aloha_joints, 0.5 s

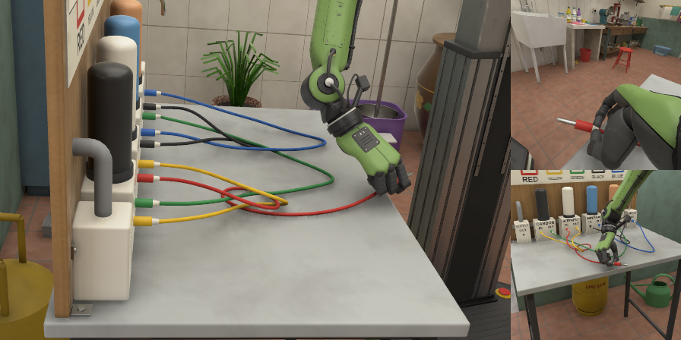R joints -59 78 74 44 84, 231 -492 794, -6 43 -90, 98 18 2, 0, tips 18 36 106, 20 54 108, 6 43 69, -10 40 61. Torso joints 718. Base. Camera 1161 -1164 1317, -83 36 -41, 36 93 9
[-1.023, 1.358, 1.285, 0.764, 1.464, 0.00, 0.018, 0.036, 0.106, 0.020, 0.054, 0.108, 0.006, 0.043, 0.069, -0.010, 0.040, 0.061, 0.718, 0.000, 0.000, 0.000]

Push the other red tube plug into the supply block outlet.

[-1.001, 1.410, 1.145, 1.145, 1.515, 0.01, 0.019, 0.050, 0.099, 0.021, 0.041, 0.100, 0.006, 0.044, 0.064, -0.010, 0.042, 0.056, 0.718, 0.000, 0.000, 0.000]
